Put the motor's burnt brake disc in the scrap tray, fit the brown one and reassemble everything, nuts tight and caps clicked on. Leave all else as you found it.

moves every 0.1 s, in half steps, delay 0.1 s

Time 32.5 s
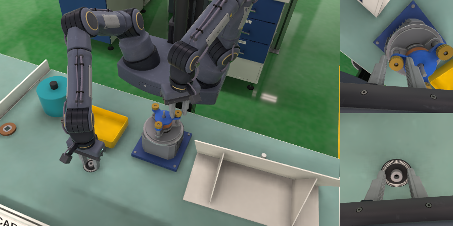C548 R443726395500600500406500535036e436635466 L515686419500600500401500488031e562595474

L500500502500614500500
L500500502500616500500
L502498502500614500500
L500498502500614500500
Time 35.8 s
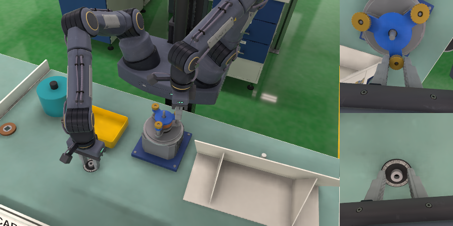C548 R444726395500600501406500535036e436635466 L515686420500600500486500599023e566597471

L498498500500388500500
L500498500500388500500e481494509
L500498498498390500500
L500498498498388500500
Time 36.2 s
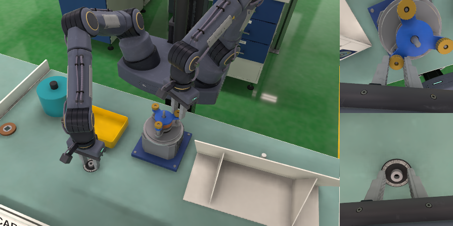C548 R443726395500600501406500535036e436635466 L515686420500600500419500558023e563595473

L500498498500386500500
L500498498500388498500
L500498498498390498500
L502498498498388498500
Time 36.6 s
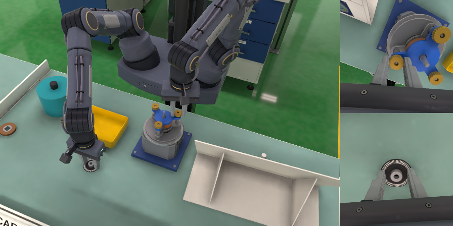C548 R443726395500600501406500535036e436635466 L515686420500600500402500481023e561595475

L502498498498390500500
L502498498498388500500
L502498498500388498500
L502498498500388498500
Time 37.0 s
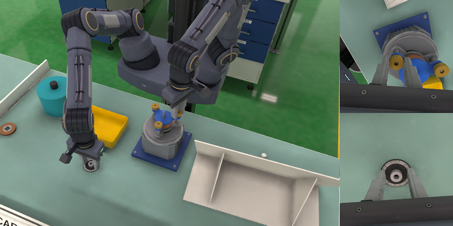C548 R443726395500600501406500535036e436635466 L515686420500600500445500416023e558594477

L504498498498388500500
L504498500498390500500
L504498500500388498500
L504498500500386498500e465498514
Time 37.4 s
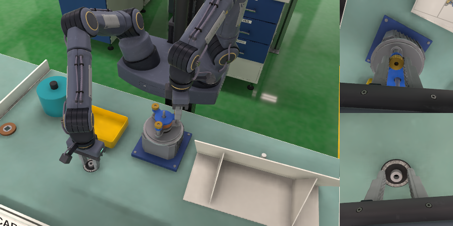C548 R443726395500600501406500535036e436635466 L515686420500600500524500403023e554594479

L504498500500392498500
L504500502500406498500e459500519
L502500502500418498500e444502526
L502500502500428498500e408510538
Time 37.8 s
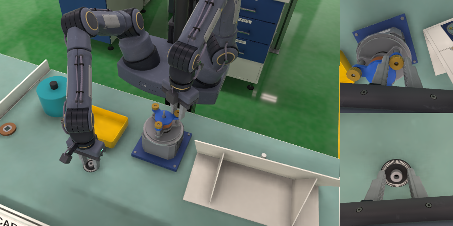C548 R443726395500600501406500535036e436635466 L515686419500600500580500440023e546593483

L502500502500426498500e363528553
L502500502500428498500e331554555
L502500502500430498500e317584544
L502498502498440498500e331602527
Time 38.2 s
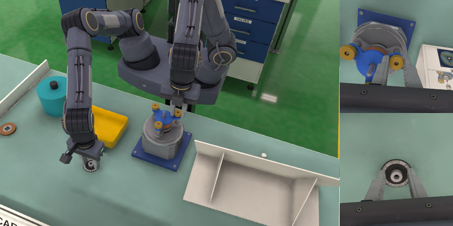C548 R443726395500600501406500535036e436635466 L515686419499600501599501489023e515603494

L500498502498450498500e356612508
L500498502500456498500e373628490
L500498502500458498500e384650470
L500498502500458498510e396680445
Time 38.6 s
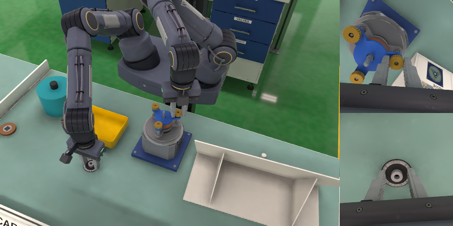C548 R443726395500600501406500535036e436635466 L515686419499600500597501523023e488629493

L498498502500470498508e430654443
L498496502
L498496502500526498500e504488504
L498496502500574498500
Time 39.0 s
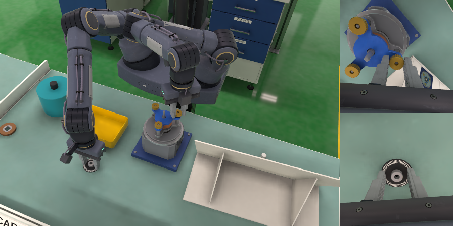C548 R443726395500600500406500535036e436635466 L515686419500600500596500530031e480646487

L502498502500606500500
L504500502500616500500
L504500502498616500500e521454515
L502498502498614500500
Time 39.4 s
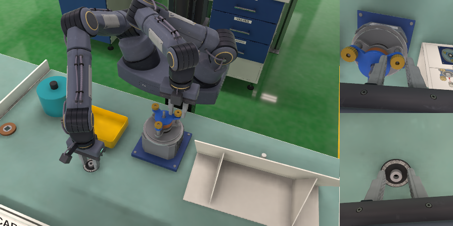C548 R443726395500600501406500535036e436635466 L515686420500600500588500452031e484635491

L502498500500614498500
L502498500500616498500e531454510
L502500502500614500500
L502498502500616500500e535452510
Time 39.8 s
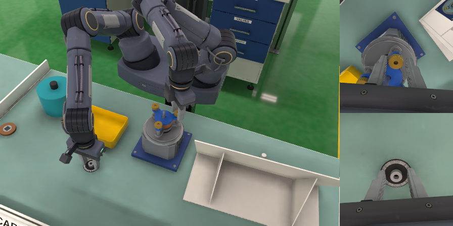C548 R443727395500600501406500535036e436636466 L515686419500600500524500403031e490625494

L502498502498616500500
L502498502498614500500e540454505
L502498502500614500500
L502498502500616498500
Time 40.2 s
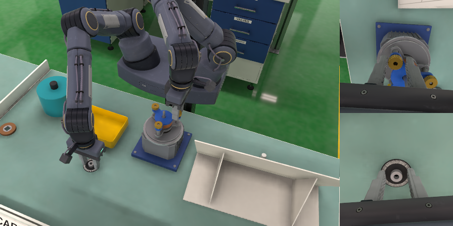C548 R443727395500600501406500535036e436635466 L515686419500600500444500417031e499615495

L502498502500614500500e552454497
L500500502500616500500
L500500502500614500500
L502498502500614500500e559462490
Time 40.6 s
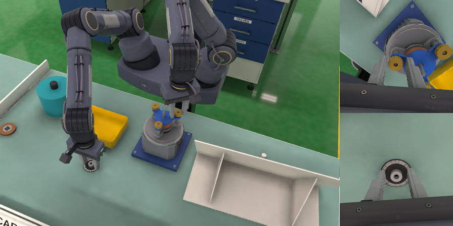C548 R443726395500600500406500535036e436635466 L515686419500600500401500486031e512605495

L502498502500616500500
L502498502498616500500
L502498502498614500500e559474484
L502498502500616500500
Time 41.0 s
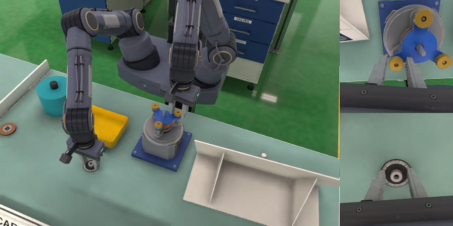C548 R443726395500600500406500535036e436635466 L515686419500600500424500565031e525598492

L500500502500616498500
L500498502500614500500e555484478
L502498504500614500500
L502498502500614500500
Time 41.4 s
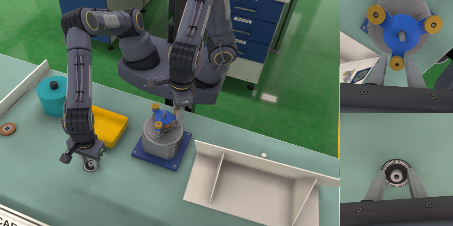C548 R443726395500600500406500535036e436635466 L515686419500600500497500600031e537594487

L502500502498614500500e545494477
L500500502498614500500
L500500504500614500500
L500498502500616500500e533500478
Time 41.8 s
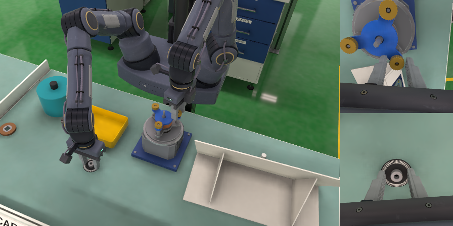C548 R443726395500600500406500535036e436635466 L515686419500600500572500570031e547593483

L500498502500616500500
L500498502500616500500
L502498502500586500500
L502498502500540500500
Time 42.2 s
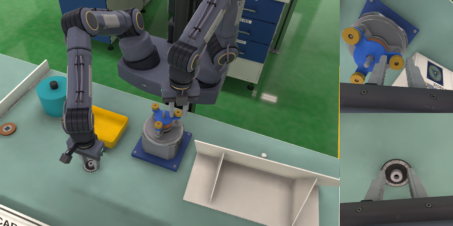C548 R443726395500600500406500535036e436635466 L515686419500600500600500500031e554593479

L500500504500510500500
L500500502500500500469
L500498502
hold
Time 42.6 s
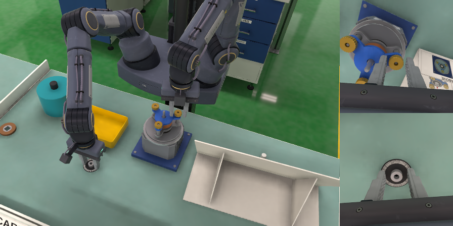C548 R443726395500600501406500535036e436635466 L515686419500600500600500495026e554593479

hold
hold
hold
L500498502500454500500e481500509
L500498502500408500500
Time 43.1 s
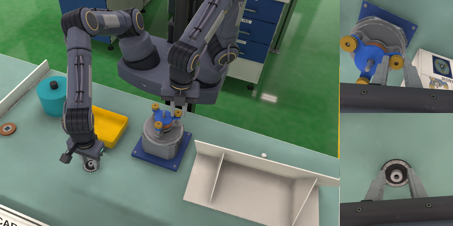C548 R443726395500600501406500535036e436635466 L515686419500600500600500506023e553593480

L500498502500384500500
L500498502500382500500e463500517
L500498502500386500500
L500498502500386500500e453504519
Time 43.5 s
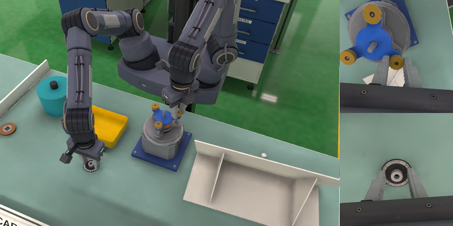C548 R443726395500600501406500535036e436635466 L515686419500600500562500578023e546593483

L498498502500384500500
L498498500500386500500
L498498500500384500500e441510520
L498498500500386500500
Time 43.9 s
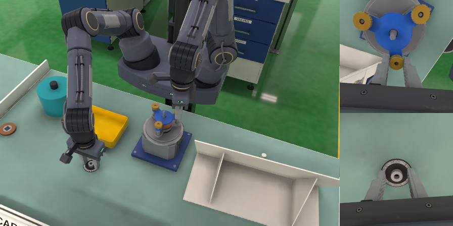C548 R444726395500600501406500535036e436635466 L515686420500600500483500599023e536595488

L498498500500384500500
R500500502 L498498498500384500500e431524519
L498498498500384500500
L498498498498382500500
